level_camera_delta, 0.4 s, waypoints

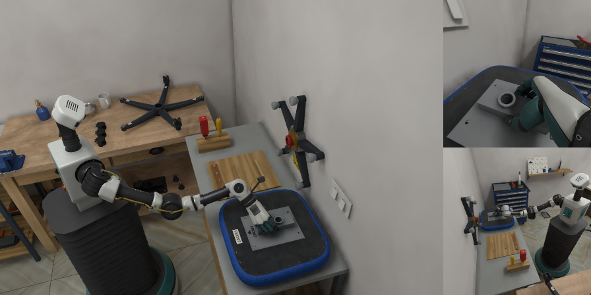R 143 1239 956, 55 83 5, 25 -11 -96, 48, tips 15 13 125, 21 76 125, 4 76 126, -13 75 122, -28 75 109. Base. Camera 1337, -4 64 77, 100 7 0

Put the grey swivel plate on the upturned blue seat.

R499500500500500500485t505543486i500477494m501487497r501493498l500498500 B500500500
